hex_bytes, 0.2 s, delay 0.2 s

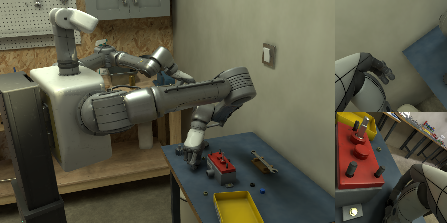R 85 689 1120, -3 100 -6, -45 -7 -89, 4, tips 17 36 121, 19 65 123, 7 48 71, -11 45 62. L 69 510 1416, 0 100 0, -96 0 -26, 67, tips 12 -9 134, 26 -92 136, 6 -93 136, -11 -44 71. Base. Camera 692, -1 37 93, 100 4 0

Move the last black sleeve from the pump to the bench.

8068037D7800800800EA97FE7D97FB80080F7FF8008008008008008008008008008008008005B5800800800800800800800800800800800800800800800
